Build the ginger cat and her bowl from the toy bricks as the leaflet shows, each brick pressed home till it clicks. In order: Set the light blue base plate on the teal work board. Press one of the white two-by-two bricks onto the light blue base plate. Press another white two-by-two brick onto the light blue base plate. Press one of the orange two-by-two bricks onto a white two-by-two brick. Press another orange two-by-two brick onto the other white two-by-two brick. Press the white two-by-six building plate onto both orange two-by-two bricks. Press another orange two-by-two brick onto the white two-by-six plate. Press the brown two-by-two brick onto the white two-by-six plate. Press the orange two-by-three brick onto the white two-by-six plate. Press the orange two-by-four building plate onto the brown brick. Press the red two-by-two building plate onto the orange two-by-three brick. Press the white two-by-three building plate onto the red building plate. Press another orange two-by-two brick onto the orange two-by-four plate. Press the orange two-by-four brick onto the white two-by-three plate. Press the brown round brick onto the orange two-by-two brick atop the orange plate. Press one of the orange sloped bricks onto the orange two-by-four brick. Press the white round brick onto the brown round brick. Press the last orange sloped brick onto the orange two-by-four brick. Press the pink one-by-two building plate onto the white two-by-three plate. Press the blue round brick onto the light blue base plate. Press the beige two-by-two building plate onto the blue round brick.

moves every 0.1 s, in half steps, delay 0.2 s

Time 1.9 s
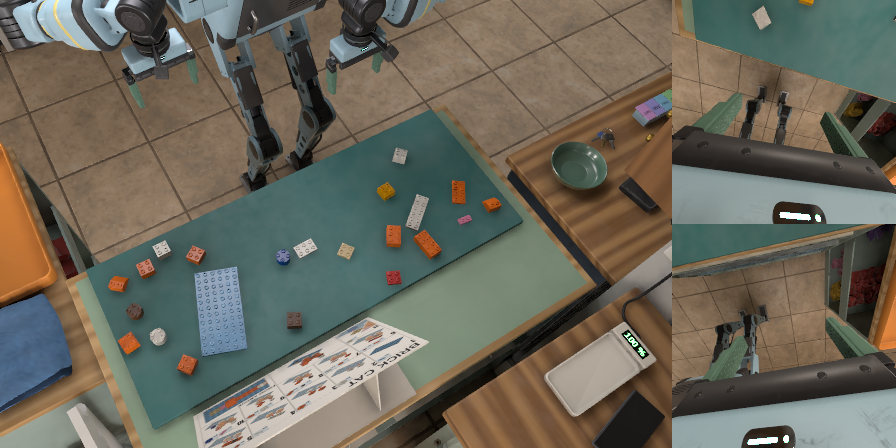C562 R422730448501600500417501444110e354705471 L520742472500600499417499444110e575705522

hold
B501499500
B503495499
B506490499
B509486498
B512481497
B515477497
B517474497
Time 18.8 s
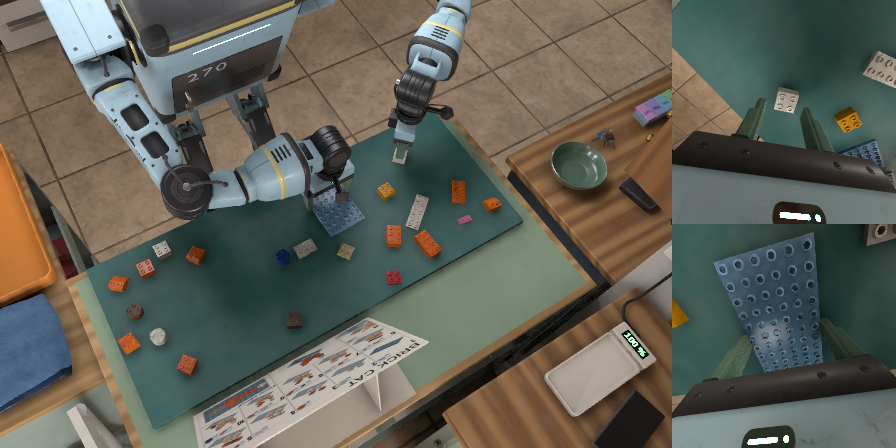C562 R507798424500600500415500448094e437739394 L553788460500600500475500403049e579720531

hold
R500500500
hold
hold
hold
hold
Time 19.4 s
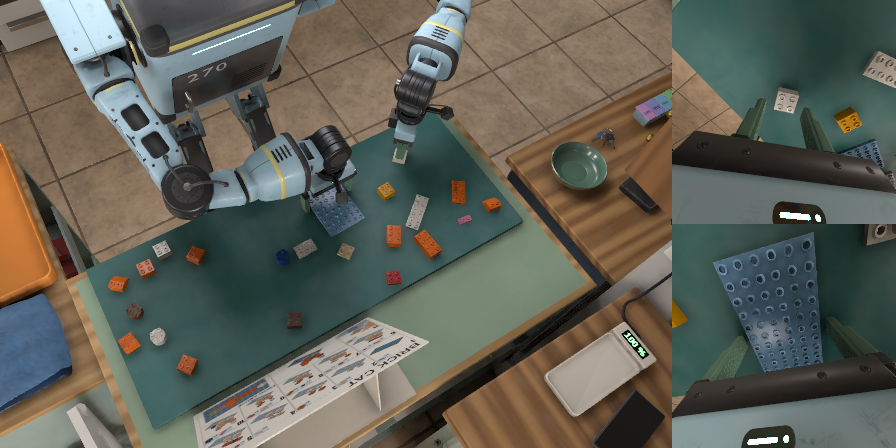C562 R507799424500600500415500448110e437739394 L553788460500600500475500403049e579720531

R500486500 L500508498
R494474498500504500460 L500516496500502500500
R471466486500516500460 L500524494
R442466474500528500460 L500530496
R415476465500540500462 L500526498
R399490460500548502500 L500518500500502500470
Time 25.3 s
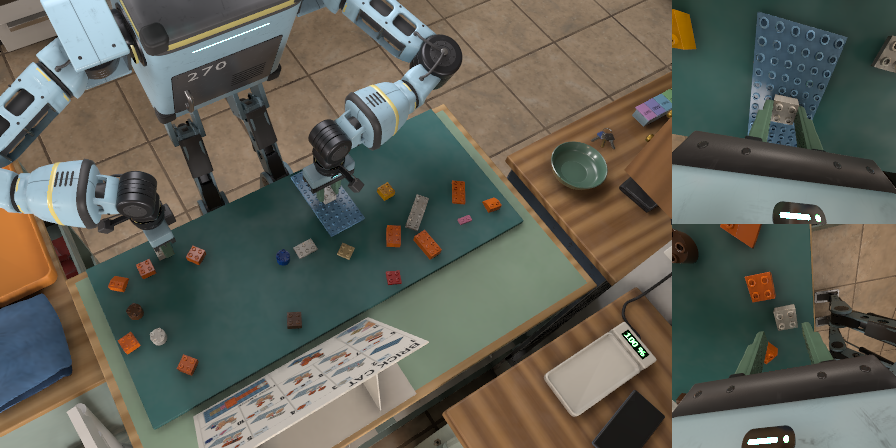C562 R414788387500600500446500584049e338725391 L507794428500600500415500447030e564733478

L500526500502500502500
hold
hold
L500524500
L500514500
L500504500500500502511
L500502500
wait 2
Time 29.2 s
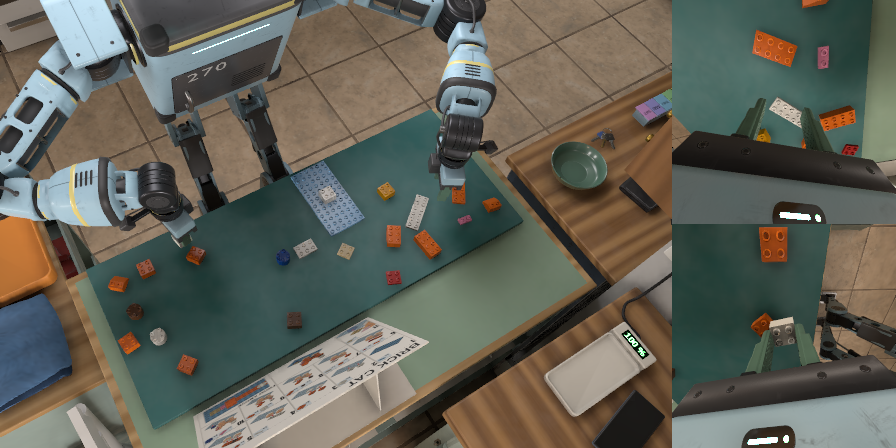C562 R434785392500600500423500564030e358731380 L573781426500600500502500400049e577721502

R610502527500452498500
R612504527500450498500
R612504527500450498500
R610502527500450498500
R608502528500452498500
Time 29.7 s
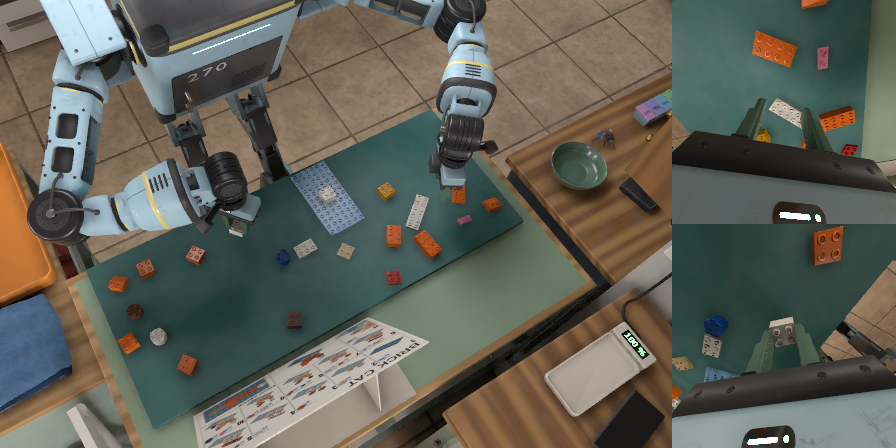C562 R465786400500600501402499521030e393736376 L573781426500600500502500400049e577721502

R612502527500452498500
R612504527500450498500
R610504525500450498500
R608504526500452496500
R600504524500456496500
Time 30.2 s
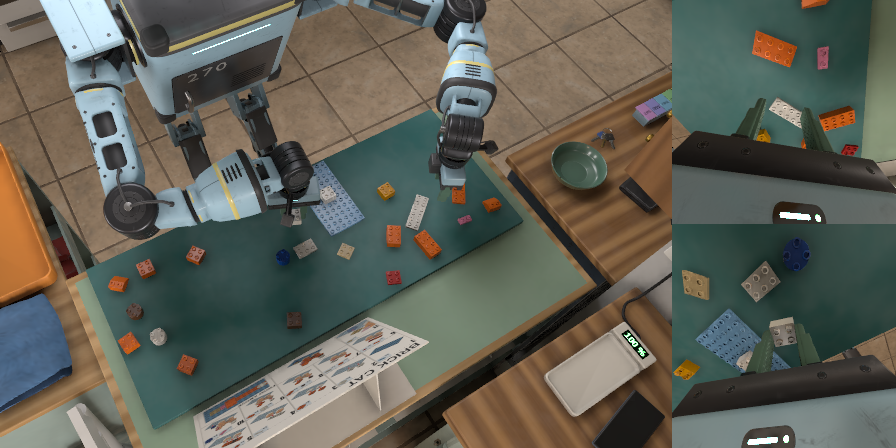C562 R493786407499600501402499478030e424734384 L573781426500600500502500400049e577721502

R584508520498464498500
R549516512498478498500
R518522505500492498500
R502518498
hold
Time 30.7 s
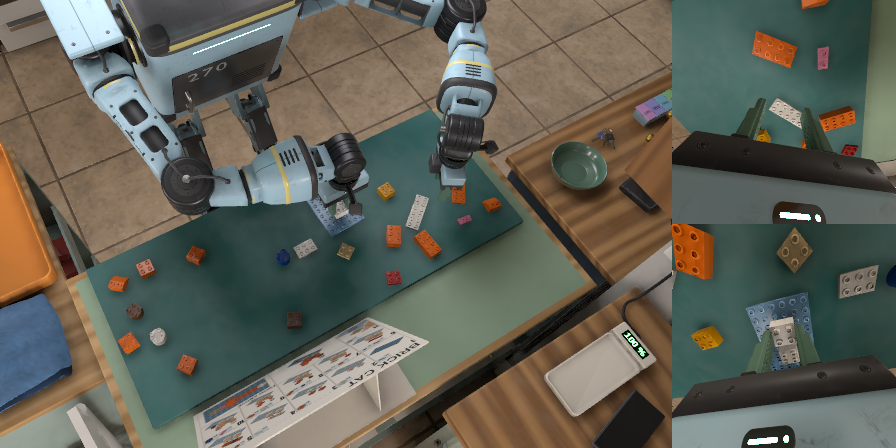C562 R514789412500600500415500448030e440732393 L573781426500600500502500400049e577721502

hold
hold
hold
hold
hold
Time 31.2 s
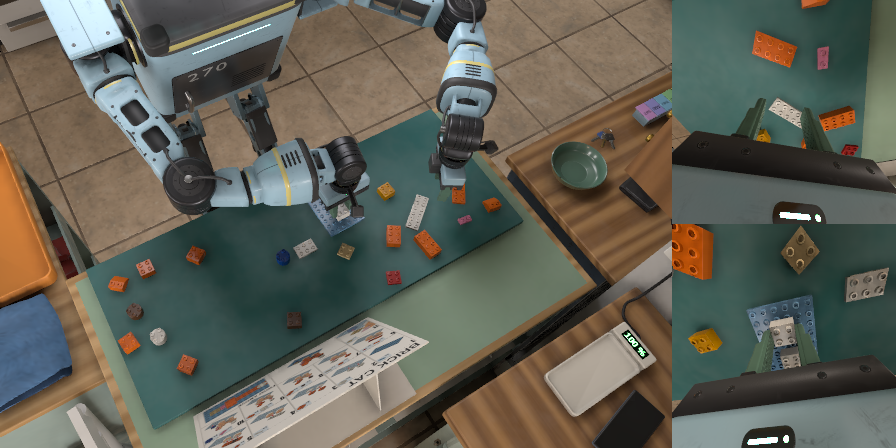C562 R514791412500600500414500448030e440733393 L573781426500600500502500400049e577721503

R502504500502500502500
R504510498504500502500
R504510498
R504508496
R502506496
R502506498
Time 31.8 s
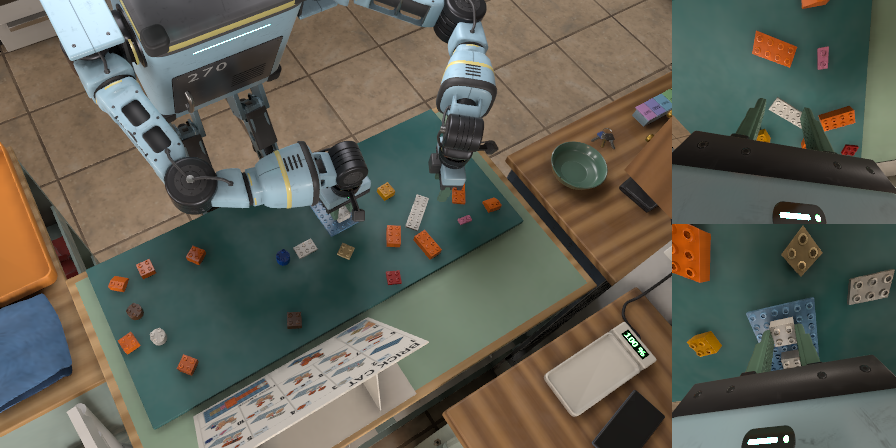C562 R515793411499600502414500448030e440734394 L573781426500600500502500400049e577721503

R502512498
R502518498
R502522498
R500524498
R500526498
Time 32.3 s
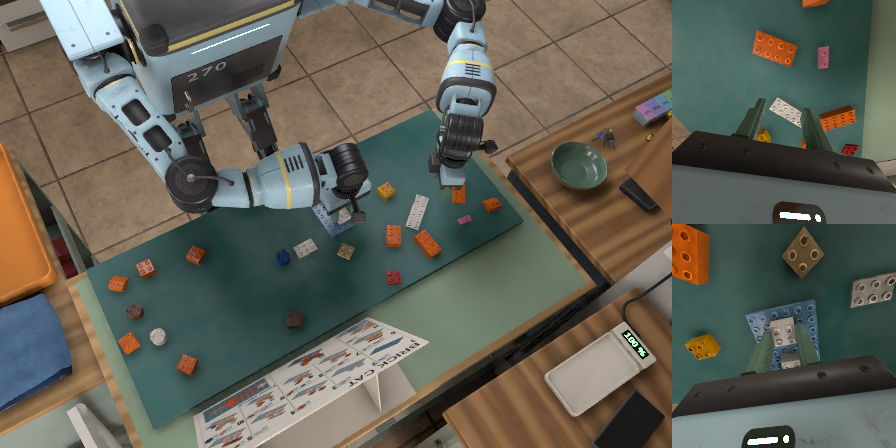C562 R515794411499600502415500448030e441734395 L573780426500600500502500400049e577721502

hold
hold
R500512498
R500504498500500500511
R500500498
hold
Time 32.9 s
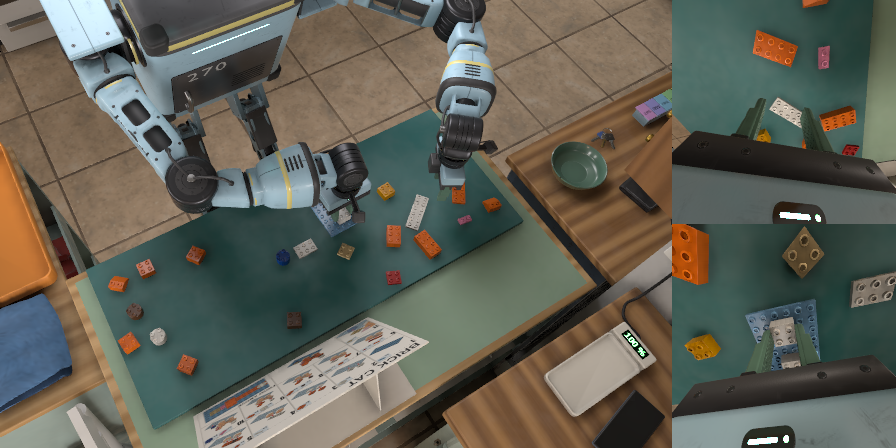C562 R515794411499600501415500448041e441734395 L573781426500600500502500400049e577722502

hold
hold
hold
R500486498
R494472496500500500508
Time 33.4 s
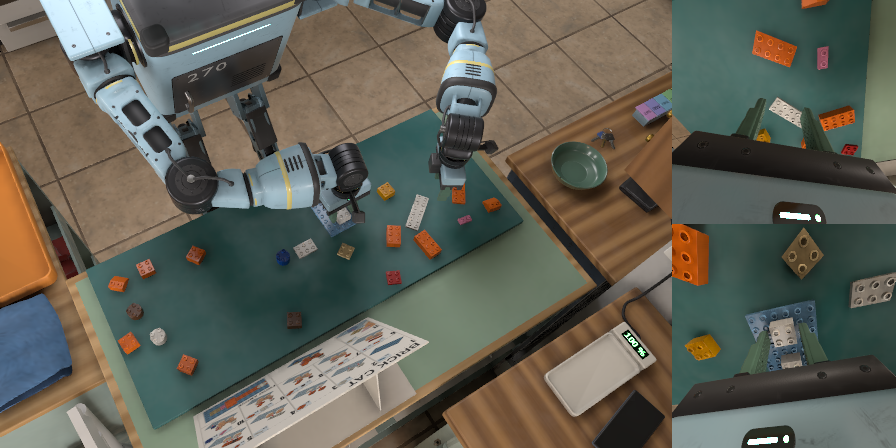C562 R515794411499600501415500448041e441734395 L573781426500600500502500400049e577721503

R465464489500494500500
R432468479500486500500
R405478469500480500500
R389490465500476500500
R385498463500476500500
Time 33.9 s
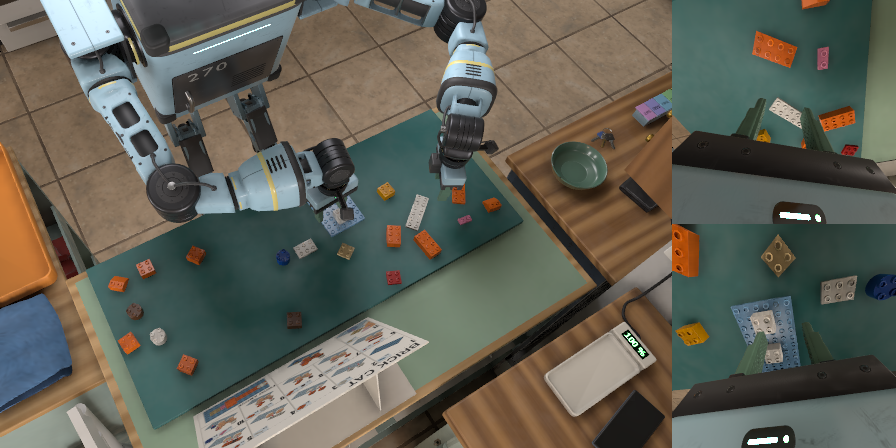C562 R502786406500600501420500440049e428731385 L573781426500600500502500400049e577721503

R383498463500476500500
R383498465500476502500
R381498465500476502500
R383498465500476500500
R383498463500474500500
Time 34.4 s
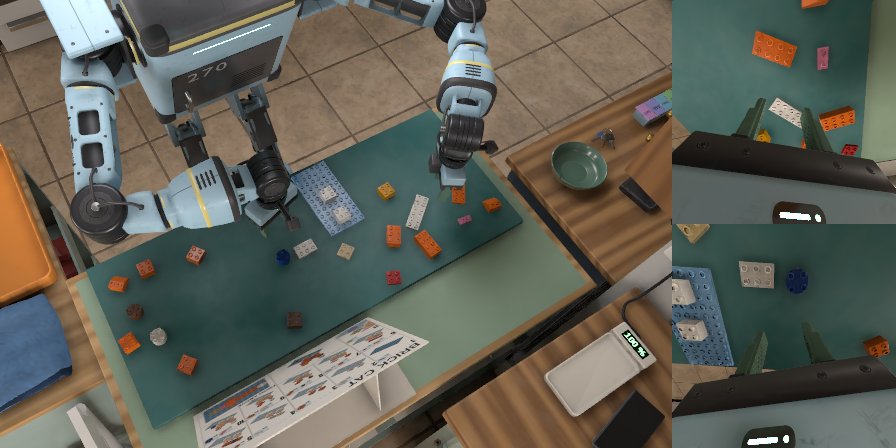C562 R467784395500600501437501422049e396729374 L573781426500600500502500400049e577721503

R383498463500474502500
R387498465500476500500
R393498468500478500500
R407502471498480500500
R444514482500488500500
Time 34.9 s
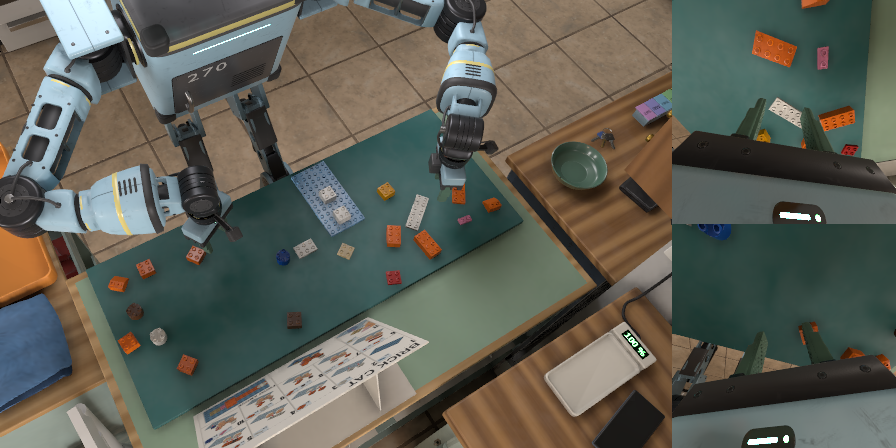C562 R438784387501600501455501411049e362724377 L573781426500600500502500400049e577721503

R477524494500496502500
R496518498
hold
hold
hold
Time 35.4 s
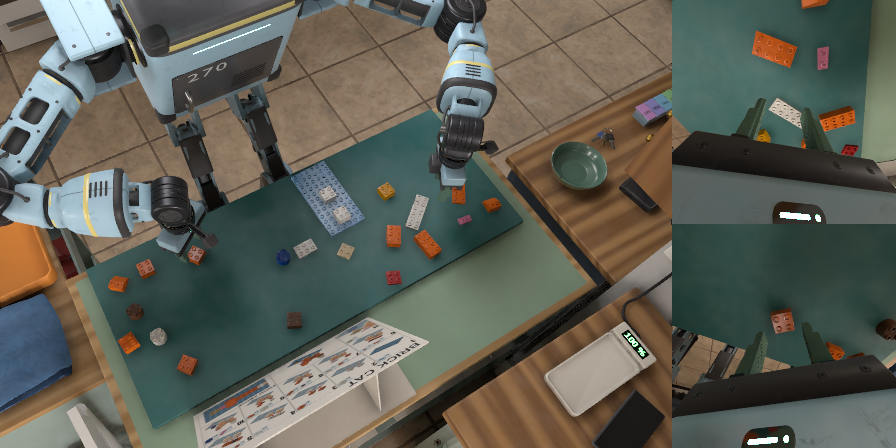C562 R430787384500600500460500408049e354723380 L573781426500600500502500400049e577721503

hold
R502508498
R504518498500502500500
R504528500
R504532500
R502528500
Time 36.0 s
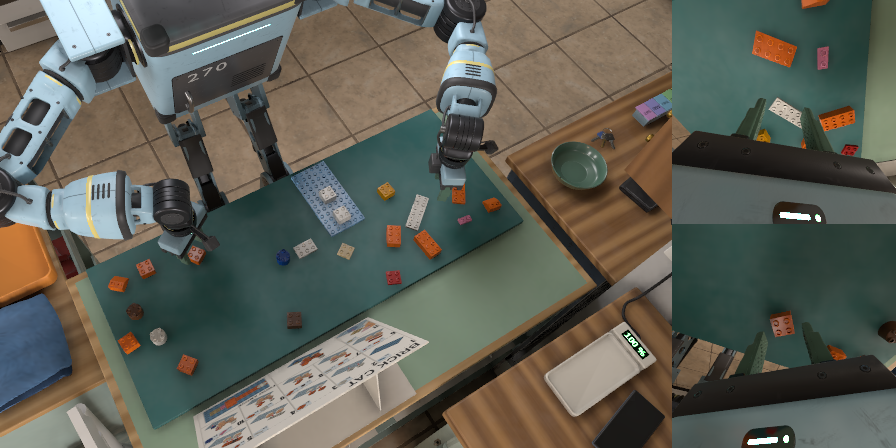C562 R431792384500600500459500409049e355725380 L573781426500600500502500400049e577721503

R500522500
R500512500
hold
hold
R500500502500502500469
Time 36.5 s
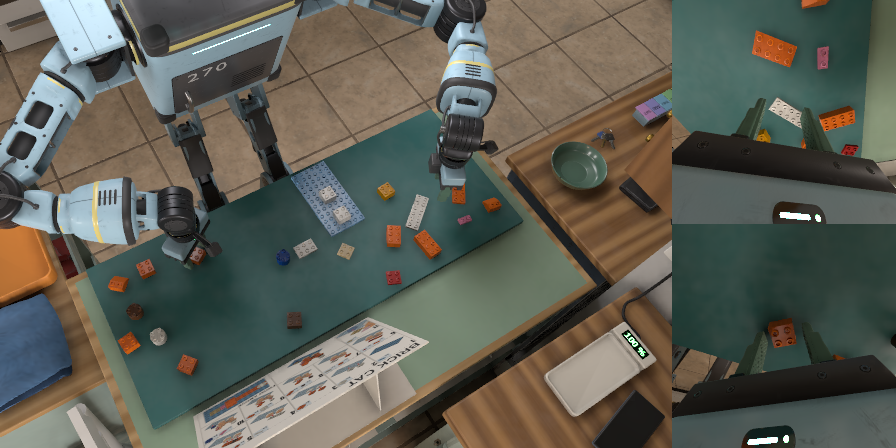C562 R431796384500600500459500409049e356727380 L573781426500600500502500400049e577721503

hold
R500500500
hold
hold
hold
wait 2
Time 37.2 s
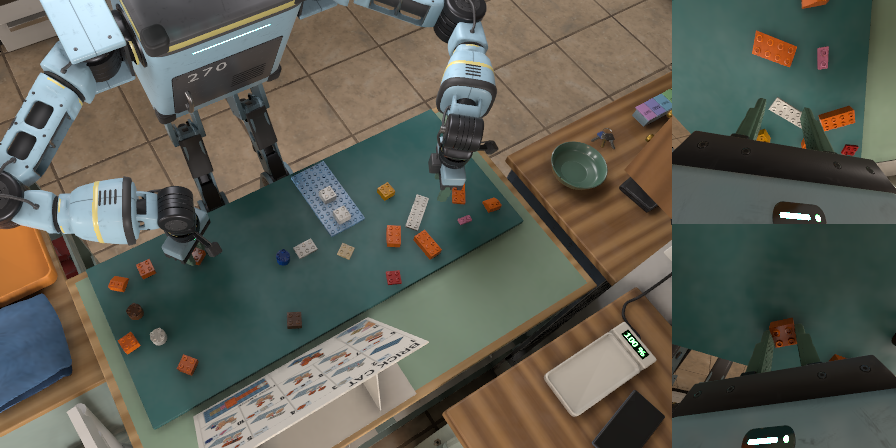C562 R431796384500600500459500409030e356727380 L573781426500600500502500400049e577721503

R502486500
R510474503
R541476513500508500500
R574484524500516500500
R597488533500520500500e602516474
R607488536500522500500e615512477
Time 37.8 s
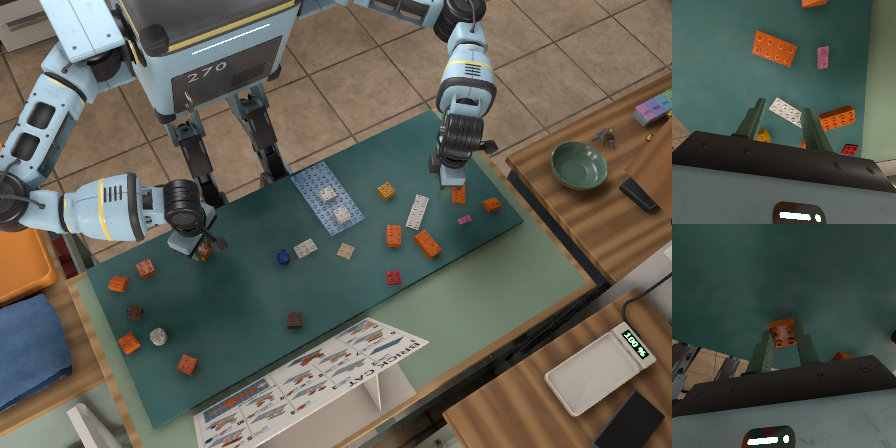C562 R443790388500600500451500413030e365728377 L573781426500600500502500400049e577721502

R611486537500524500500
R611488539502524500500
R611486537500522500500
R611486537500522500500
R611488537500524498500
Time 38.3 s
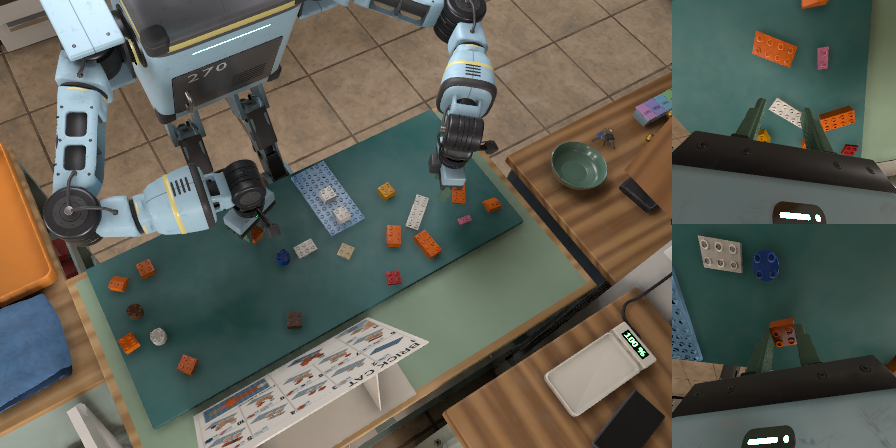C562 R474787398499600500433500425030e398732375 L573781426500600500502500400049e577722502

R609488538500524498500
R611486537500522498500
R609488536500522498500
R601490532500520500500
R586494527500518500500
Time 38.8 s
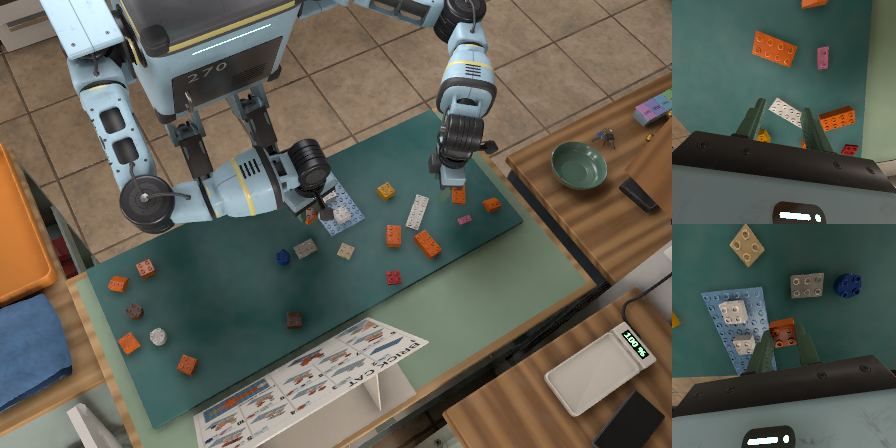C562 R504784409500600501418500442030e429731385 L573781426500600500502500400049e577722502

R554510518498512498500
R521522506
R504518500
hold
hold
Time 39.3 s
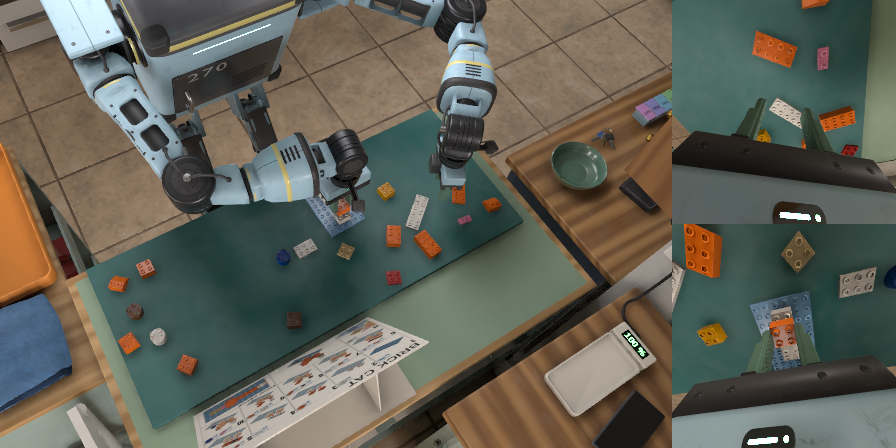C562 R514786412500600500415500448030e440731393 L573781426500600500502500400049e577722502

hold
hold
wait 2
R502504498502502500500
R504510496
R504510496
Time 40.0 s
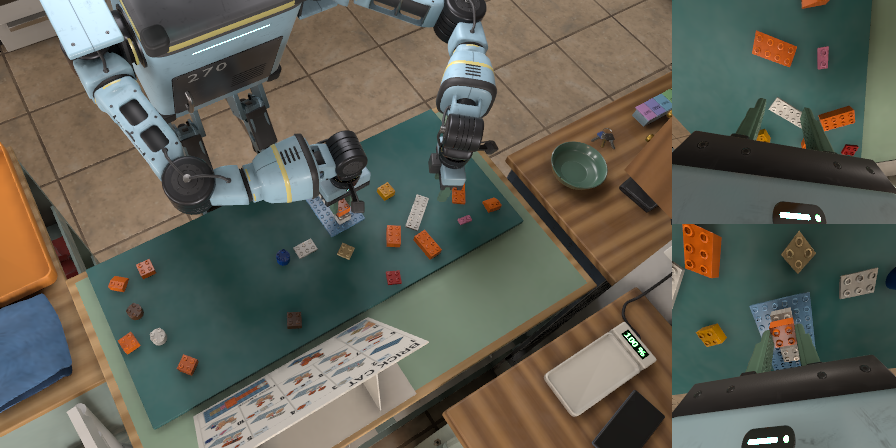C562 R514786412500600500415500448030e440731393 L573781426500600500502500400049e577722502

R502508498
R502508498
R502508498
R500510498
R500516498
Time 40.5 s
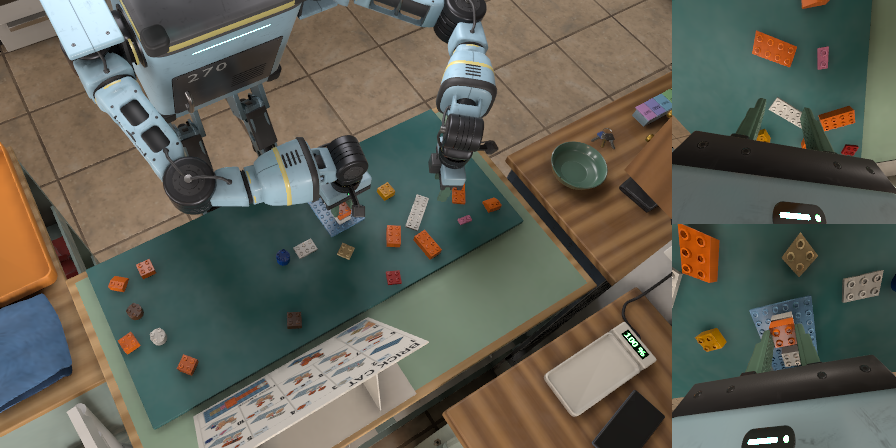C562 R515789411500600501414501449030e440732394 L573781426500600500502500400049e577722503

R500522498
R500524498
hold
R500524498
hold
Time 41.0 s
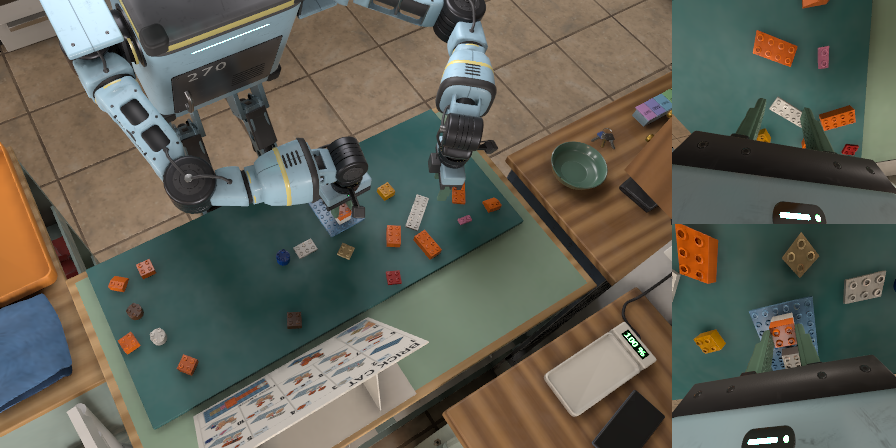C562 R515789411500600500414500449030e440733394 L573781426500600500502500400049e577722502

hold
hold
R500526498500500500500
hold
R500524498
R500514498
R500504498500500502511
R500500498
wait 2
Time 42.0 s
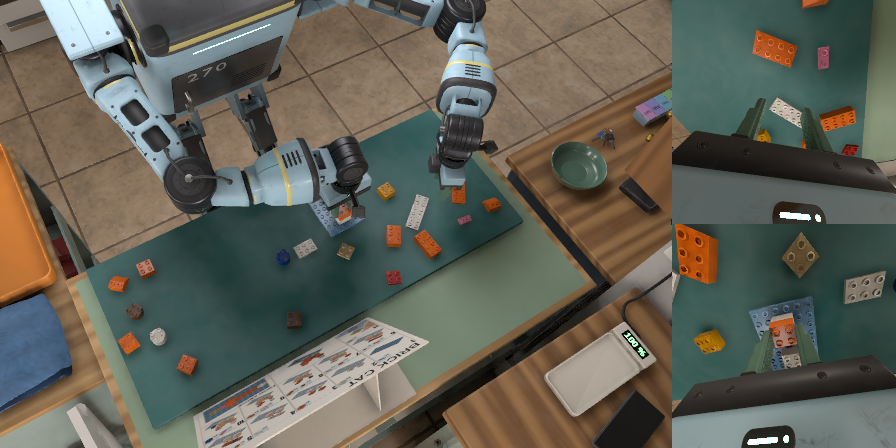C562 R515790411499600500414500449041e441733394 L573781426500600500502500400049e578722502

hold
hold
R500488500
R494470498500502500508
R473454490500512500500
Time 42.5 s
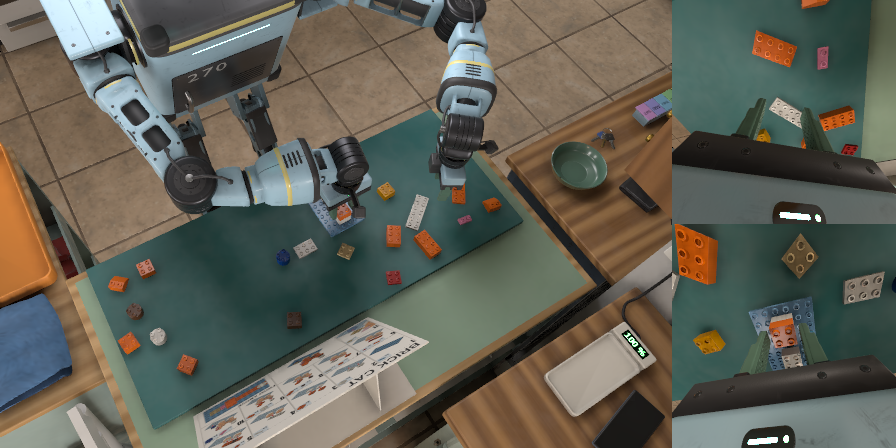C562 R515788411500600500414500449041e441732394 L573781426500600500502500400049e577722503

R446448480500524500500
R415470471500536500500
R393496466500544500500
R385508465502546502500
R385510463502548502500e387522467
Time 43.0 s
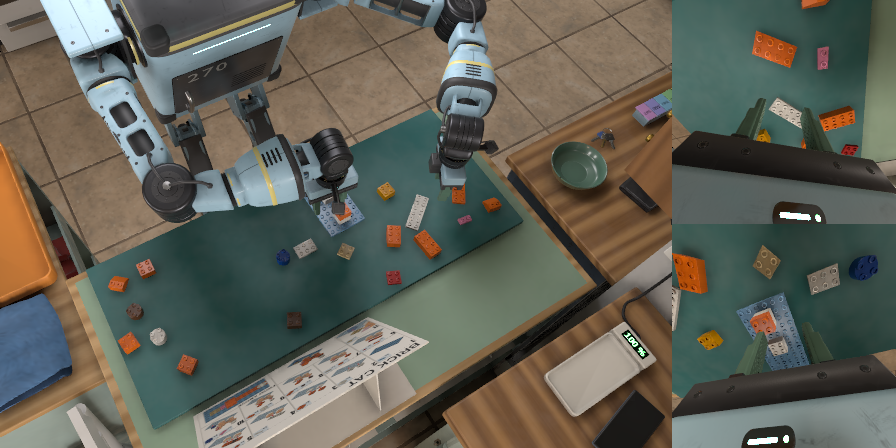C562 R497779405501600500404500473049e424730382 L573781426500600500502500400049e577722503

R383512463500548502500
R383512463500548502500
R385510465502548502500
R385510465502548502500
R385510465500548502500
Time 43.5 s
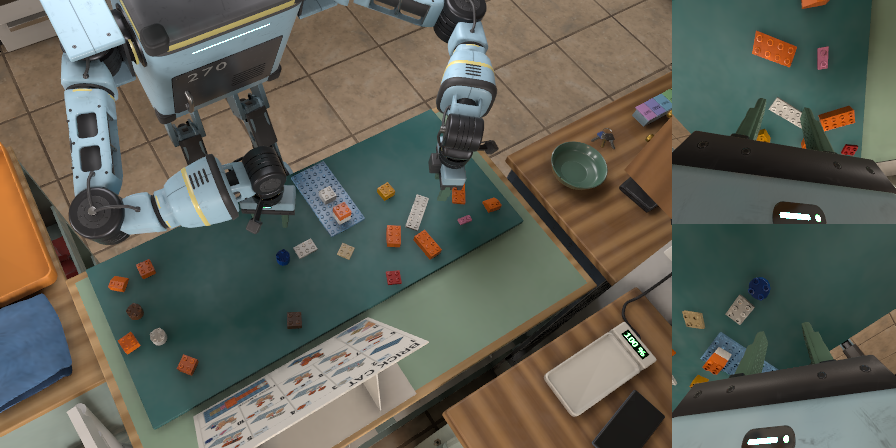C562 R469782396501600500401501513049e391734375 L573781426500600500502500400049e577721503

R387510463500548502500
R385510463500548502500
R385510463502548502500
R387510465502548502500
R389508465500546500500
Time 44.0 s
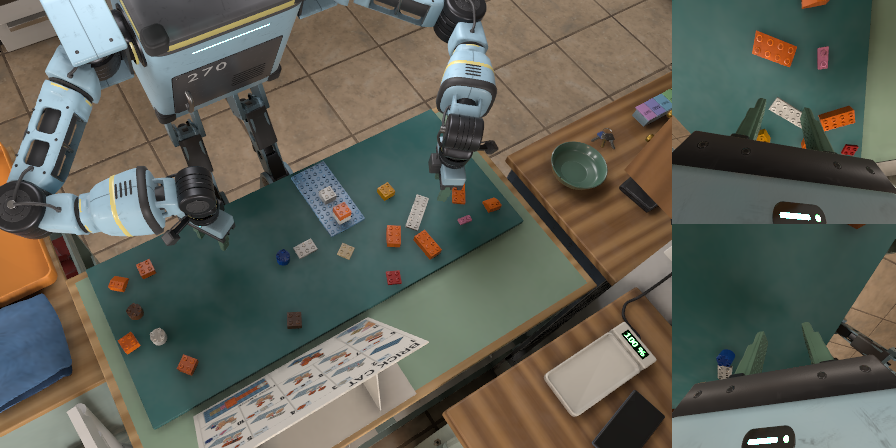C562 R436784385500600500418500557049e356730381 L573781426500600500502500400049e577721503

R395508466500544500500
R409508471500538502500
R434506479500528502500
R461504487500516502500
R481502493500506500500
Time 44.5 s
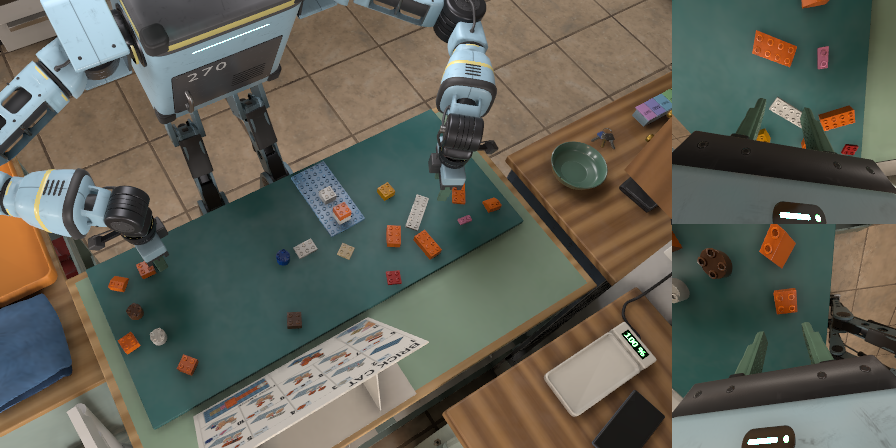C562 R407786376500600500449500586049e333721394 L573781426500600500502500400049e577721503

R494500498500502500500
hold
R502500500
hold
hold
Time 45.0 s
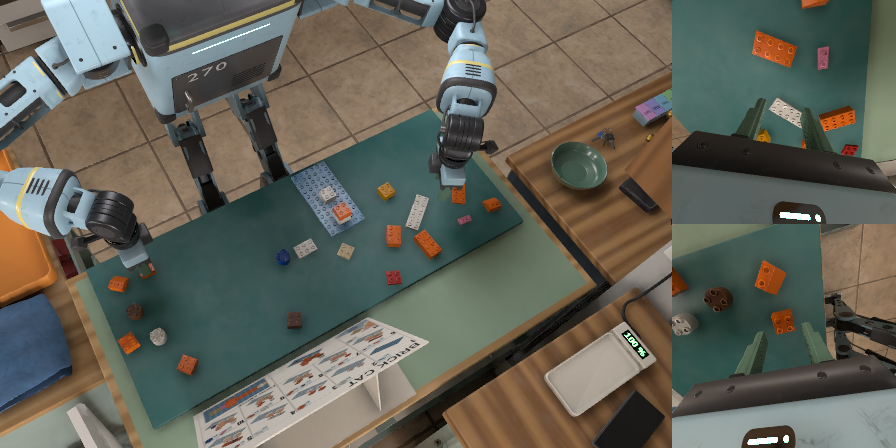C562 R404786376500600500452500587049e331720395 L573781426500600500502500400049e577721502

hold
R500510500
R500520500
R500530500
R498536500
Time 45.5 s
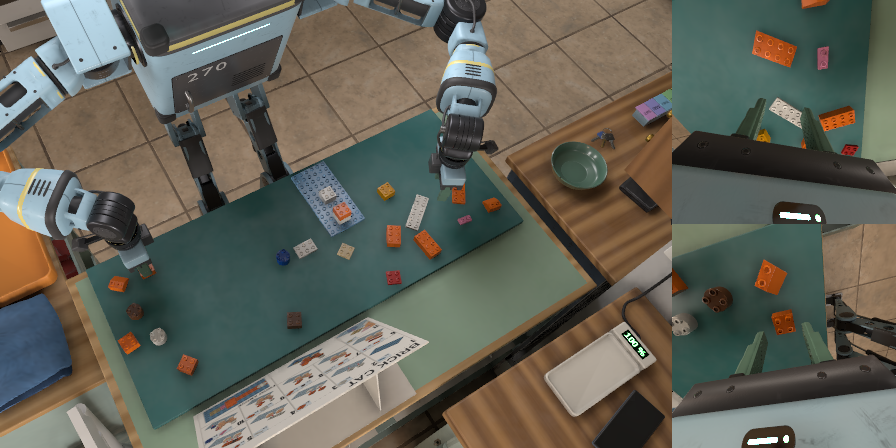C562 R404789375500600500451500587049e332721395 L573781426500600500502500400049e577721502

R498532500
R500522500
R500512500
hold
hold
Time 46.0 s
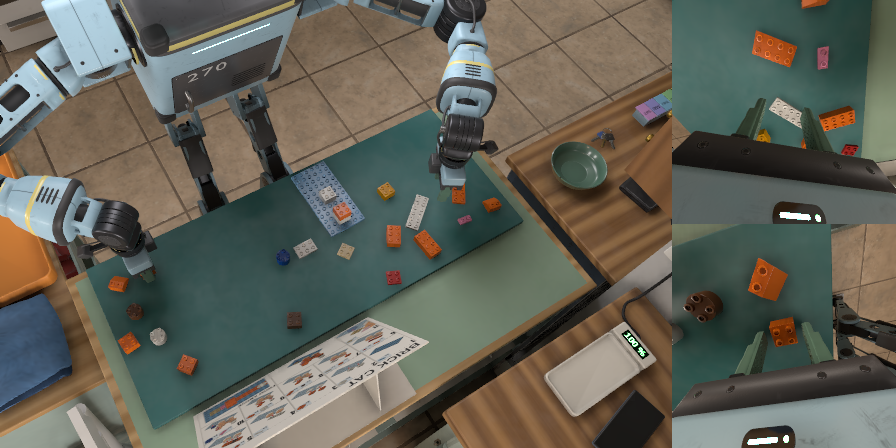C562 R404796375500600500451500587049e332723395 L573781426500600500502500400049e577721502

R500500500500500500469
hold
hold
hold
hold
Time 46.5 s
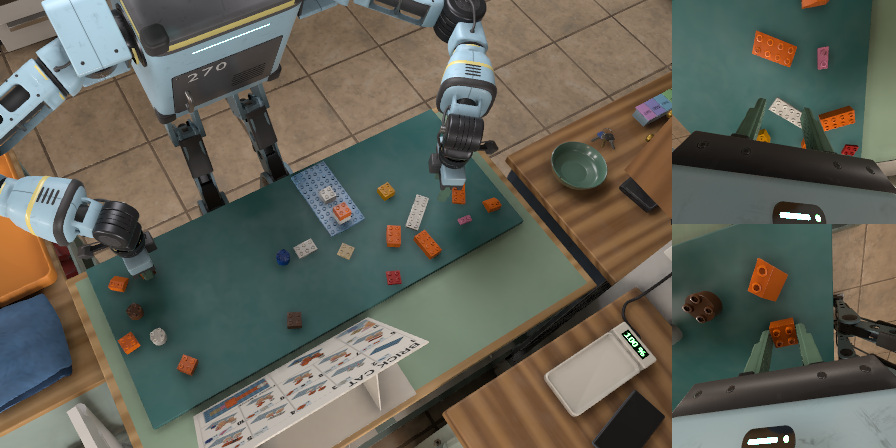C562 R404796375500600500451500587030e332723395 L573781426500600500502500400049e577721502

hold
R502486500500498500500
R508474503500496500500
R538476519500482500500e523504480
R569486535500468500500e549522462
R592488543500460500500e570536452
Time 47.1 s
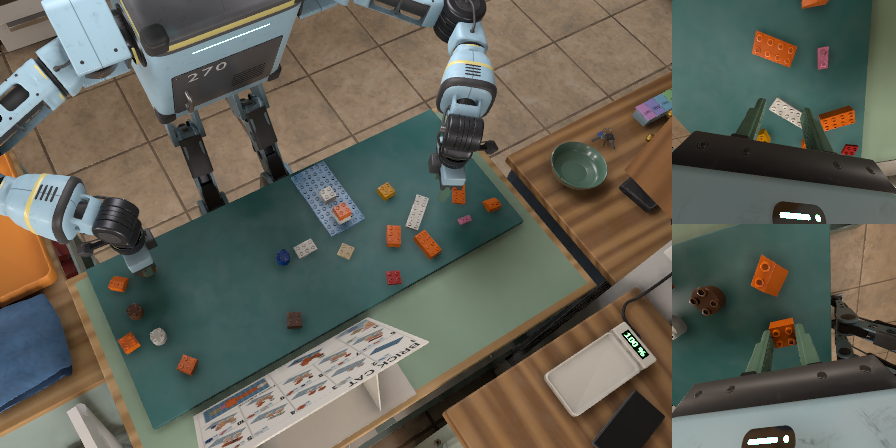C562 R408792377500600500446500584030e334723393 L573781426500600500502500400049e577721502

R602490550500454500500e588542451
R602490552500452500500e599540454
R605490554500452498500e607536457
R604488552500452498500e614530465
R604488552500452498500e620524473
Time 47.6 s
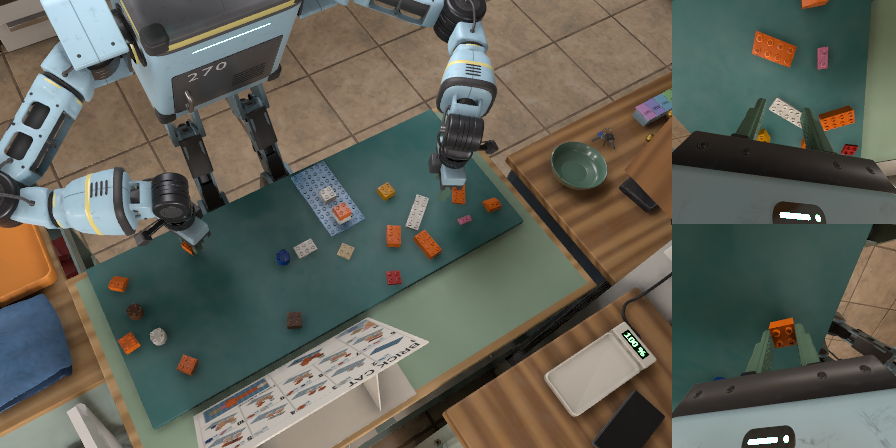C562 R435789391500600500416500553030e360733381 L573781426500600500502500400049e577721502

R604490550500454498500e623516482
R604492552500454498500
R604488552500452498500
R604490552500452500500
R604490552500452498500
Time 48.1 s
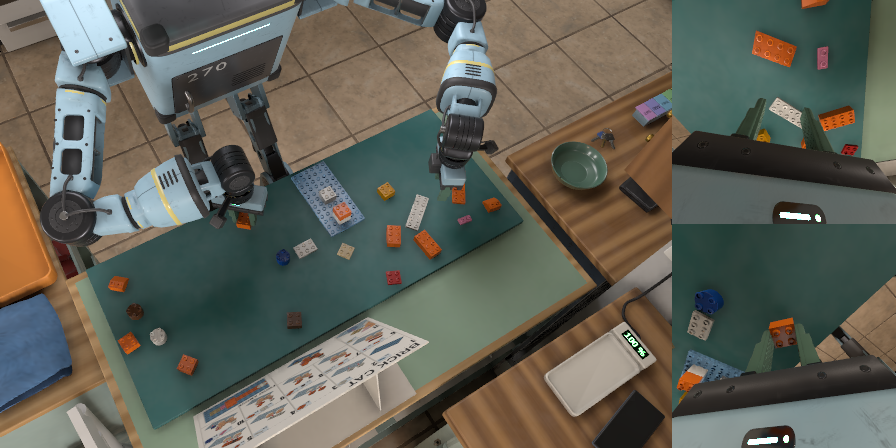C562 R468786407500600500400500505030e394738377 L573781426500600500502500400049e577721502

R604488552500452498500
R604488552500452498500
R604490552500454498500
R596492547500458498500
R581498540500464498500
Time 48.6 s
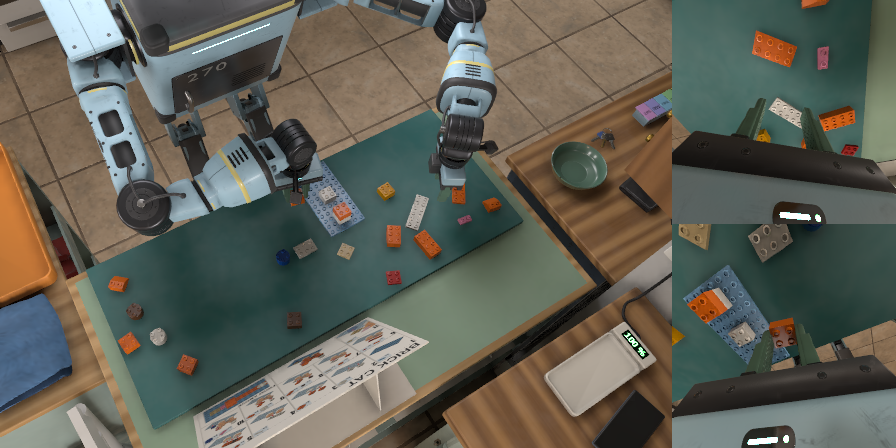C562 R494783420500600500406500465030e426735385 L573781426500600500502500400049e577721502

R550510524500478498500
R519520509500492498500
R504516500
R500506498
R500502500500500500500
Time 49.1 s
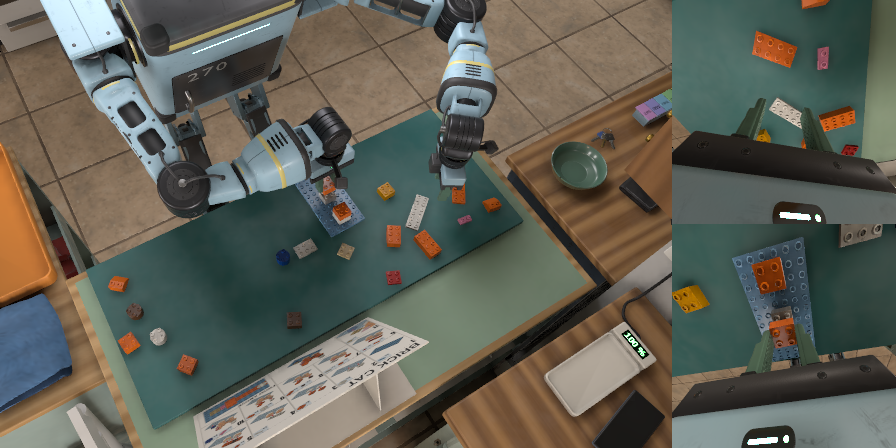C562 R506786425500600500414500448030e437734392 L573781426500600500502500400049e577721502

hold
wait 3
R500502498
R500504498
R500508498502500502500
R502510498
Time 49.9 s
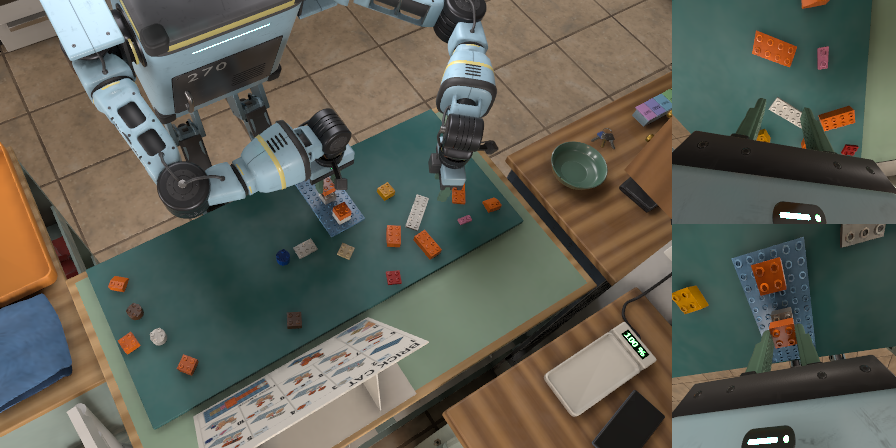C562 R506786425500600500414500448030e437734392 L573781426500600500502500400049e577721502

R502510498
R502508498
R502506498
R502506498
R502510498
